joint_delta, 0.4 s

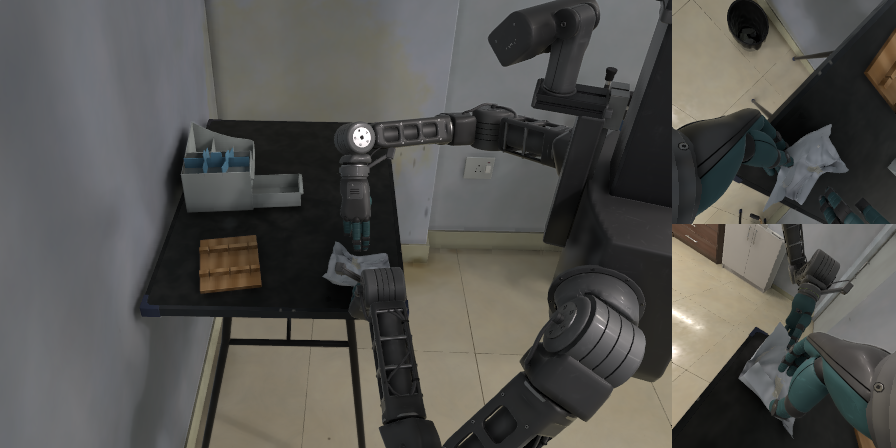R joints 68 45 -69 93 107 -83 -62, 493 -148 859, -4 -6 -100, -30 95 -5, 45, tips 15 18 125, 24 76 125, 6 78 125, -10 40 66. L joints 28 31 -49 122 45 -72 161, 451 -35 826, 27 -93 -26, -13 -30 94, 0, tips 18 -46 125, 22 -57 128, 5 -39 121, -13 -47 122. Torso joints 235. Base. Camera 175 897 1737, 27 -74 -61, -94 -35 2

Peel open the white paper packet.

R494511483546470525547482t501509499i499494499m500493499r500500499 Lt504455470i495536482m501505497r500500500 B500500500
